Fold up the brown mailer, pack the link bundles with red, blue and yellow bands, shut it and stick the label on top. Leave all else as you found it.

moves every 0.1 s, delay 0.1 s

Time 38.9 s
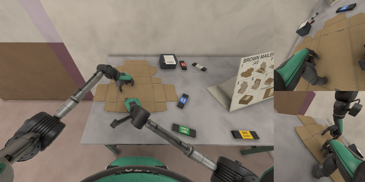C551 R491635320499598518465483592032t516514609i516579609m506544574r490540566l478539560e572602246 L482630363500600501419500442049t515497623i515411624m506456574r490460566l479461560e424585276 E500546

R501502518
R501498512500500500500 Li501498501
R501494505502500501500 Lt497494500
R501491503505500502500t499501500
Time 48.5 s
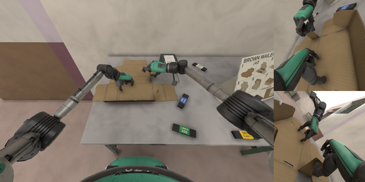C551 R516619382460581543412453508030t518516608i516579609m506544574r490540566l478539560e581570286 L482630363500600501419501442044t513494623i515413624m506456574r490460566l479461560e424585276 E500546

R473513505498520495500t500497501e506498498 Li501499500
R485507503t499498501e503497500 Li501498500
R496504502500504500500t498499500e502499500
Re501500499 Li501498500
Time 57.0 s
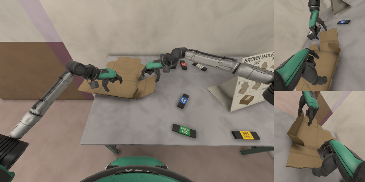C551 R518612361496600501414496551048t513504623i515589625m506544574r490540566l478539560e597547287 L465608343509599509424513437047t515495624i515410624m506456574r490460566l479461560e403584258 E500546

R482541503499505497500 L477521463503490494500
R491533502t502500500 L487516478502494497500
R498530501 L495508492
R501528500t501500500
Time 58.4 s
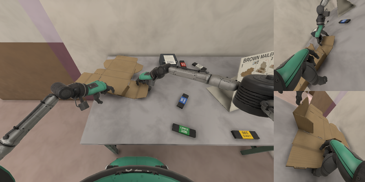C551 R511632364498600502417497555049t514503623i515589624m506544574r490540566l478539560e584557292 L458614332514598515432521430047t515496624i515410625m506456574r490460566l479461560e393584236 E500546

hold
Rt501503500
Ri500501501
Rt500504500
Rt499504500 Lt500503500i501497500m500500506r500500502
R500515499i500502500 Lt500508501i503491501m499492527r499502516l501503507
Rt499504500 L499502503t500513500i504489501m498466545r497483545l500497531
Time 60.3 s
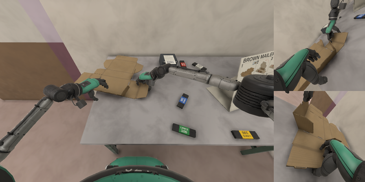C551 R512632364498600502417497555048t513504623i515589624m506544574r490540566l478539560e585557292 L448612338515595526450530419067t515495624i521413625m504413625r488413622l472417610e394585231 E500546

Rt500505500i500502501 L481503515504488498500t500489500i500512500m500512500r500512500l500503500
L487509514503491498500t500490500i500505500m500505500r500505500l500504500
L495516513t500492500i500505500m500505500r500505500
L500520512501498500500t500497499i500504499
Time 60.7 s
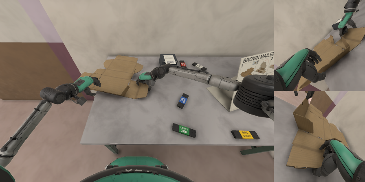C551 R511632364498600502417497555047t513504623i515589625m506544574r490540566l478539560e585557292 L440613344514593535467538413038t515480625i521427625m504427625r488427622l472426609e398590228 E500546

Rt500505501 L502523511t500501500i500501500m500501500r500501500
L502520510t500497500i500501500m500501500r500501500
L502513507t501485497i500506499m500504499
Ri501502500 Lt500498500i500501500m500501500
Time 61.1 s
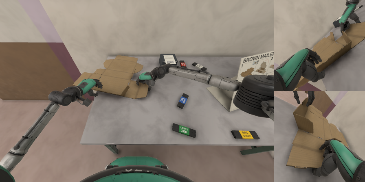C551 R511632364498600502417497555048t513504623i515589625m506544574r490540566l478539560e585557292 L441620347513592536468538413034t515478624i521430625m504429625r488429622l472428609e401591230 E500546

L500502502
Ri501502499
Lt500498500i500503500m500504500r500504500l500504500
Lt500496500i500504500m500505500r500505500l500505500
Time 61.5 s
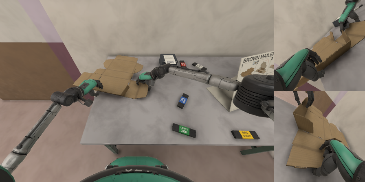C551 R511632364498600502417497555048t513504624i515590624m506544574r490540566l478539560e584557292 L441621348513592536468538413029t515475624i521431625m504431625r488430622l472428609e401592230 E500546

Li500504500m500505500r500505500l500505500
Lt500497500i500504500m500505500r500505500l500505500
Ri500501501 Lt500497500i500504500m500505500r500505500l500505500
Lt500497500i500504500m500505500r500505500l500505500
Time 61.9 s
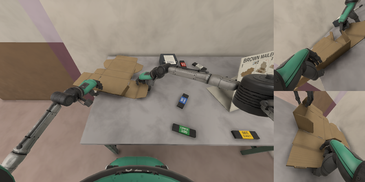C551 R511632364499600501417498556048t513504624i515590623m506544574r490540566l478539560e584557292 L441621348513592536468538413020t515471624i521436625m504437625r488436622l472434609e401592230 E500546

Lt500496500i500504500m500505500r500505500l500505500
Ri500500501 Lt500496500i500504500m500505500r500505500l500505500
Lt500496500i500505500m500505500r500505500l500506500
Lt500496500i500505500m500506500r500505500l501506500
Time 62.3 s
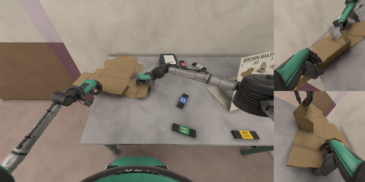C551 R511632364498600502417498555048t513504624i515590624m506544574r490540566l478539560e584557292 L441621348513592536468538413008t515466624i521442625m504444626r488443622l472441609e401592230 E500546

Rt500506500 Lt500496500i500505500r500505500
Lt500496500i500505500m500501499
Lt500499500i500502500m500502499r500504500l500503500
Lt501487495i499506497m501505498r500504500l500504500
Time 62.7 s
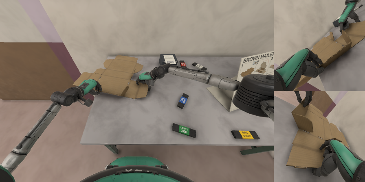C551 R511632364498600502417497555048t513504623i515590624m506544574r490540566l478539560e584557292 L441621348513592536468538413001t515463625i521446626m504447626r488449622l473447609e401592230 E500546

Ri501500501 Lt503476489i499512494m501508496
Rt501507501 Lt503471485i499515492m501509495r501505497
Lt503472486r501506497
R502511498t501503501i500496494 Lm500509496l500501500
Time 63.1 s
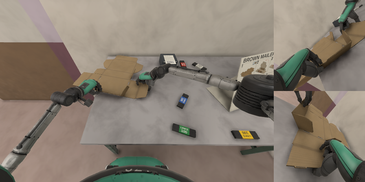C551 R511632364498600502417497555048t513504624i515590624m506544574r490540566l478539560e585557292 L441621348513592536468538413000t516461624i523448625m505449625r488451622l473450609e401592230 E500546

R505501498t502501501i500490486 Li496514494r500504498
R507487497t503508501i501487497m500500499l500500499
R509473498t503521499i501486506m500500497r500500497l501500497e515482498
R511462497t502524496i501486504 Lr501505498
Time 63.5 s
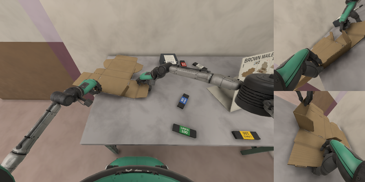C551 R513630362500600500417500555041t514507624i515580615m506544574r490540566l478539560e586555291 L441620347513592536467538413000t515461623i520448625m503449625r487451622l473451609e401592229 E500546

R513457497t502519491i502486495m500500497r500500497l501501497
R514455496t500483496i499514495m500500502r500500502l500500502 L502502498
R517456497500500501500t499480495i498516494 L512501494499498500500
R522462497500500502500t499486491i499511493 L522500490499496500500
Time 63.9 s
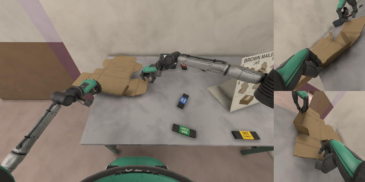C551 R519612361500600501417500556026t516519619i516575617m506544572r490540564l479539558e596545288 L442621347513592536467538413000t515461623i519447625m503449625r487452622l473451609e403593228 E500546

R532474496501499505500t499499491i500500493e526491482 L528500487500495500500
R529486497502499505500t500504497i501496498 L521500490500496500500i501516493
R516496499501500503500t500512497i501489496m500500497r500501498l500500498 L510500496
Rt500501498i500501499m500500501r500501500l500500501
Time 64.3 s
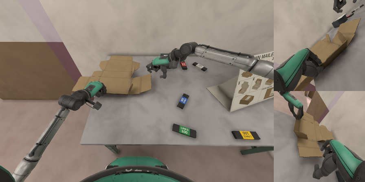C551 R529602359494600503417494555031t515515611i516577610m506544574r490540566l479539559e604543282 L450621343510593536472538412000t518461624i525447625m504451625r488454621l473451609e410597225 E500546

Rr500500501l500500501 L499501501t497471487m501505498
hold
hold
L500500500
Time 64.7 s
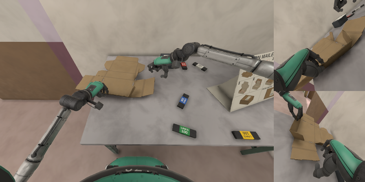C551 R529602360494600503417494555031t515515609i516579609m506544575r490540566l478539560e604543282 L451620343511593536473538412000t519462624i528449625m504451625r487453621l473451609e411597225 E500546

R500500500 Lt497470485m500506496r501504498
hold
L500500500t497471486i492515492
hold
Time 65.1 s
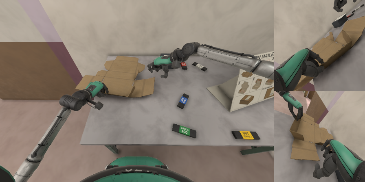C551 R529602359494600502417494555032t515515609i516579609m506544575r490540566l478539560e604543282 L451620343511593536473538412000t519462624i527449625m503450625r487453621l473451609e411597225 E500546

hold
hold
R519500499501499503500 L511499495500498500500i499515493m502508496r502506497
R538500498502499506500 L522499489500496499500
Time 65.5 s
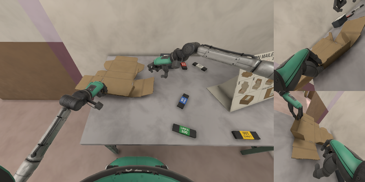C551 R529602359494600503417494555032t515515609i516579609m506544575r490540566l478539560e604543282 L451620343510593536472538412000t516461624i521448625m503450625r487452622l473451609e411597225 E500546

R550500497503499508500 L529499485500495499500
R550500496503499509500 L530499485500495500500t498471486i494517492m500506497r501504498
R549501497503499509500 L528499487500495500500
R544501498502499508500 L528499487500495500500
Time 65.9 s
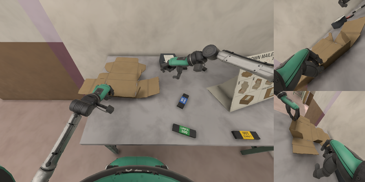C551 R550602358481598507418480553032t515515609i516580609m506544575r490540566l478539560e614547269 L463620337508593537479538410000t516461624i521448625m504450625r488453621l473451609e425602219 E500546

R528500499e507500489 L527499487500495500500i499516492m501507496e524504491
R511500499 L528498487500495500500e515502494
R501500500 L528499488500496499500e508501499
R499500500500500500500 L528499488500496499500i502515493r500503499e505501501
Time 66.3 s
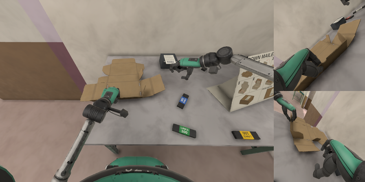C551 R558602358477597508418477552032t515515609i516580609m506544575r490540566l478539560e616547267 L473620332506593537485538409000t515460624i517447625m504450625r488454621l473451609e431604216 E500546

L529499488500496500500e506501503
L527498488500496500500e508501503
L518499492499497500500e506501502
hold
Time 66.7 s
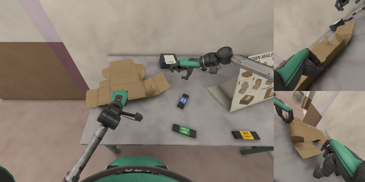C551 R558602358477597508418476552032t515515609i516580609m506544575r490540566l478539560e616547266 L484620327504592538490538408000t515460624i516447625m504450625r488455621l473451609e434604217 E500546

L500500500500500499500
hold
Lt499473486i503517492
hold
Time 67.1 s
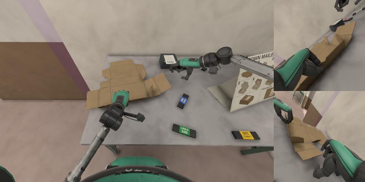C551 R558602358477597508418477552032t515515609i516580609m506544575r490540566l478539560e616547267 L485620327504593538491538408000t515460624i517447625m504450625r488455621l473451609e435604217 E500546

hold
R500499499 L500499499
R500498498 L501499498
R500498498 L501499498t497472486m500506497
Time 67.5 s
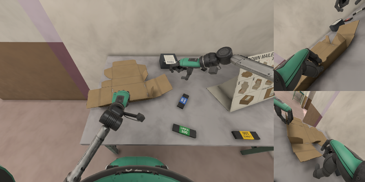C551 R558602358477597508418476552032t515515609i516580609m506544575r490540566l478539560e616547266 L485620327504593538491538408000t517460624i523447625m504450625r487455621l473451609e435604217 E500546

L501499498
L500499499
hold
R501500499
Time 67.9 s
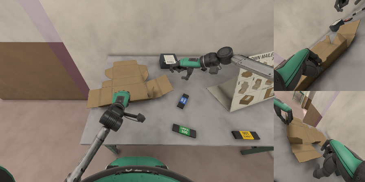C551 R558601358477597508418476552032t515515609i516580609m506544575r490540566l478539560e616547266 L485620326504593538491538408000t517460624i523447625m503450625r487455621l473451609e435604216 E500546

R501509489501497501500 L500499501499503500500
R502521475502492504500 L500499502498507501500
R502530466503489505500 L500499502497509501500
R503531465503488506500 L499499502497510501500t496473486i497518491r501502499
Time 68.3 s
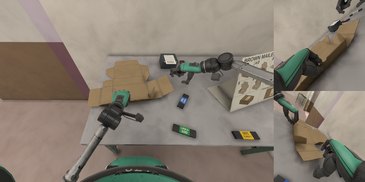C551 R558607351474596508415473546032t515515609i516580609m506544575r490540566l478539560e618548263 L485620327505593536485536408000t517460624i523447625m503450625r487455621l473451609e433604218 E500546

R498533470503490508500 L499499502496510500500
R493535477503493510500 L499499503496509500500
R492527486503496508500 L500499505493505501500
L501499508488499503500
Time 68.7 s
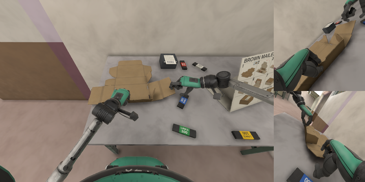C551 R556620340462592509414462534032t515515609i516580609m506544575r490540566l478539560e619554257 L485619328509595530474531409000t516460623i520446625m503450625r488455621l473451609e426603224 E500546

L501499510484495504500
L502500510484494504500e518502536
Re500497502 L501501508488494503500e509499531
R500500500 L501504506492495502500e502497522
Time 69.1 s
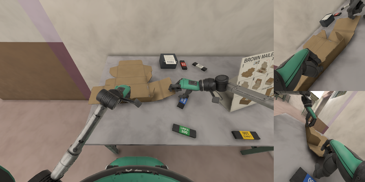C551 R556622339461591509415460533032t515515609i516580609m506544575r490540566l478539560e618556257 L485619331503599510479511403000t516460623i520446625m503450625r488454621l473451609e431604236 E500546

L500506505495496502500e501498513
L500509505496497501500
L499510504
hold
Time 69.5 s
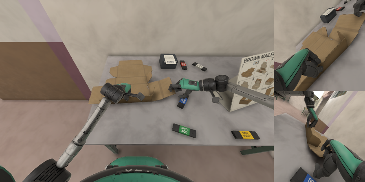C551 R556621340461591509415460533032t515515609i516580609m506544575r490540566l478539560e619556258 L486620333501600504484505401000t515460623i520447624m503450625r488454621l473451609e433603243 E500546

L499510501499499501500t504472487i500515494m501507496
hold
hold
L500510500
hold
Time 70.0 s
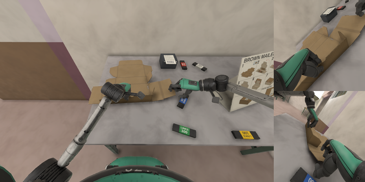C551 R556621340461591509415460533032t515515609i516580609m506544575r490540566l478539560e619555258 L485619333501600504485504401000t517460623i521448625m503451624r488454621l473451609e433603244 E500546

hold
R500501503
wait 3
R492498506500498501500
R485496511501496503500
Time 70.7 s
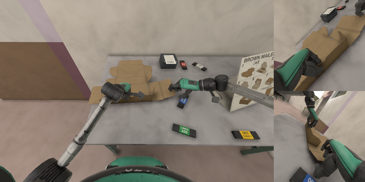C551 R556622340461591509415460533032t515515609i516580609m506544575r490540566l478539560e618556259 L485619333501600504485504401000t517460623i521448625m503451624r488454621l473451609e433603244 E500546

R480493514501495504500
R481490512501495503500
R477482506501493503500
R475475501500492502500t501501499
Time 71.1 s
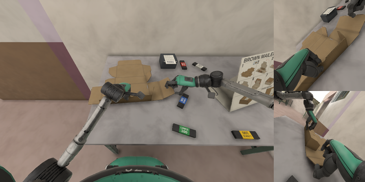C551 R550618344456590508414456527033t515514609i516580609m506544575r490540566l478539560e615558263 L485620333501600504485504401000t517460623i521447625m503451624r488454621l473451609e433603244 E500546

R472473498500494502500
R472473499500496501500e499491507
R469477498e498491508
R466481499
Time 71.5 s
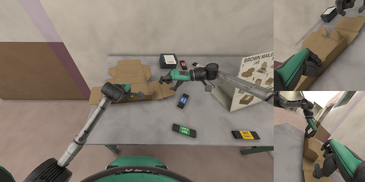C551 R537607343454589505413454519032t516515608i516580609m506544575r490540566l478539560e613555267 L485620333501600504485504401000t517460623i521447625m503451624r488454621l473451609e433603244 E500546

R463487498
R461491498
R460495498
R460498498e488501515
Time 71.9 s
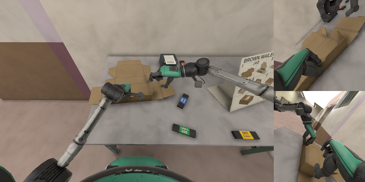C551 R524602343454589504413454519032t516515608i516580609m506544575r490540566l478539560e611555270 L485620333501600504485504401000t517460623i521447625m503451624r488454621l473451609e433603244 E500546

R460501499e487501516
R463503499e486502515
R476503499
R491501501
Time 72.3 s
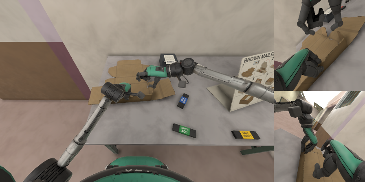C551 R508602341454589504413454519032t516515608i516580609m506544575r490540566l478539560e606556277 L485619333501600504485504401000t517460623i521447625m503451624r488454621l473451609e433603244 E500546

hold
R501501501
R501500503500501499500t499497504i499502504
R501500509498505494500t499493511i499508512 L500508497501501500500
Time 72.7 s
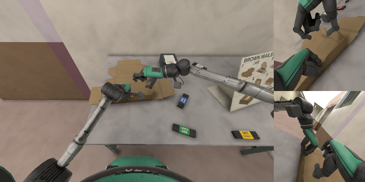C551 R505602341454589504413454519032t516515608i516580609m506544575r490540566l478539560e605556278 L485620333501600504485504401000t517460623i521447625m503451624r488454621l473451609e433603244 E500546

R501500516496510489500t502491514i499509514 L500505494504501500500
R500500520495512486500t501494510 L500503493505501499500
R500500520496513485500t500498504i501501503 L500500493506501499500
R501499520496513484500 L499499494506503499500
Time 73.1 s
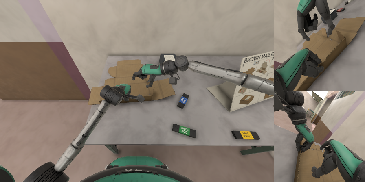C551 R506602346466594505411466531047t517505622i514590624m506544575r490540566l478539560e603549281 L485619331502600509484509402000t517460623i521447625m503451624r488454621l473451609e431604240 E500546

R501499519496513484500t499499500 L499498494506504499500
R501499519495513485500e479470519 L499498494506506498500
R501503518496512486500 L500499495507507498500
R501514515497510488500 L499501496507508498500t501473487i499517492
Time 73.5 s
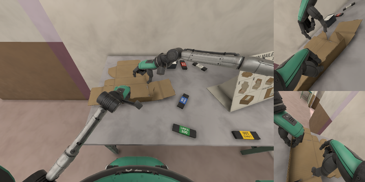C551 R507602354487599503413487548047t515505623i515589624m506544575r490540566l478539560e596537289 L485619329504598517479518404000t518460623i521446626m503451625r488455621l473451609e427603235 E500546

R500524510498507492500 L500501496507508498500
R500520505499504496500t500500501 L499501495507508498500
L500500495506508498500
R500501500 L500500497
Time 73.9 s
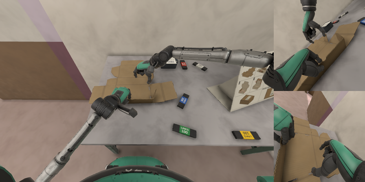C552 R508609358500600500418500557048t515504623i515589624m506544575r490540566l478539560e589535293 L485619328510596527468529410000t519460624i524446626m503451624r488456620l473451609e418601229 E500546

hold
L500500500500501500500
L500500500t498474487i496518491r500502499
hold
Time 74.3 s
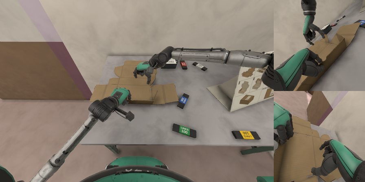C551 R508609358500600500418500557048t515504624i515589624m506544575r490540566l478539560e589535293 L485619327511595529466531411000t519460624i524446626m503452624r488456620l473451609e417601229 E500546

R500499500
hold
R500499499
R500499499
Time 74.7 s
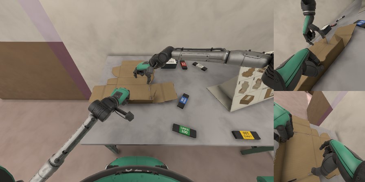C551 R508609358500600500418500557048t515504624i515589624m506544575r490540566l478539560e589535293 L485619327511595528465531411000t518459623i516447625m503451624r488456620l473451609e417600229 E500546

R500499499
Lt498474487
hold
hold
R500518499 L500500499501497500500t499487494i502510496m501503498r500501500
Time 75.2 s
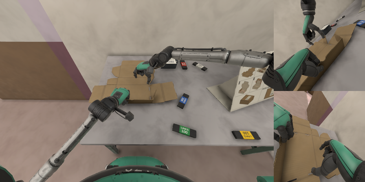C551 R508609358500600500418500557048t515504624i515589624m506544575r490540566l478539560e589535293 L485619327511595529465531411000t517459623i517447625m503451624r488456620l473451609e417600229 E500546

R500535498500499500500e493515502 L500500498502495499500t501500500i500501500m500501500r500501500
R501541498e492518502 L501501497502495499500t500501500i500499500m500499500r500499500l500499500
R500533499e492515502 L501500497502495499500t500501500i499498500m500498500r500498500l500498500
R500528499 L501500497502494499500t499501500i499498500m500498500r500497500l500497500
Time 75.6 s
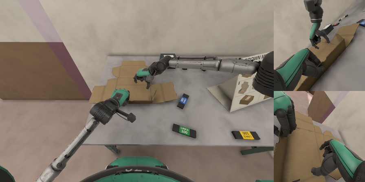C551 R508623357500600500417500556048t515504624i515589624m506544575r490540566l478539560e586542294 L485619327510594532471533410000t518462624i516445625m503449624r487455621l473450609e420602225 E500546

R500524500 L500500497502494499500t499501500i499497500m500497500r500496500l500496500
R500522500 L500500498502495500500t498509500i500492500m500489500r500488500l500490500
R500520500 L501500497502495500500t498514500i502487500m499485500r498476502l500481500
R500512500 L501495496502494500500t498513500i504488500m500489500r500481501l500485500
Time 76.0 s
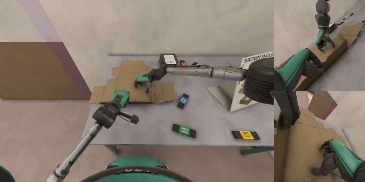C551 R508631358500600500418500557049t516502623i515589624m506544575r490540566l478539560e584547294 L485619326508593535479536409017t516470624i517437625m503439624r487441621l472439610e424603222 E500546

Rt499502500 L500489494501494500500m501490501r501491500
Rt498503500 L499479493501494500500i503497500r501496499l500494500
L499473491500494500500r500497500
L497472491499496500500
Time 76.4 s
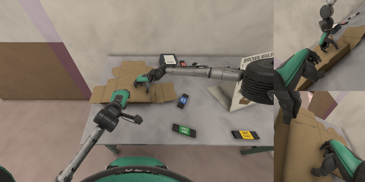C551 R508631358500600500418500557050t515502624i515590624m506544575r490540566l478539560e584547295 L485612323506593537486538408033t515478624i521429625m504429625r487429621l472427609e429603219 E500546

Rt497504500 L495476494497500501500
L492484500496507502500
Ri500499501 L490492504494513502500
L487497507493517502500
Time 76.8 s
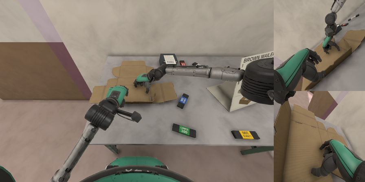C551 R508631358500600500418500557049t515503624i515590624m506544575r490540566l478539560e583547295 L482605321506594532479533408034t515478624i521429625m504429625r487428622l472426609e426603223 E500546

Rt497505500 L487497507492518502500
Rt497505499 L487498508492518502500
L489498507493516502500
L493498505495511501500
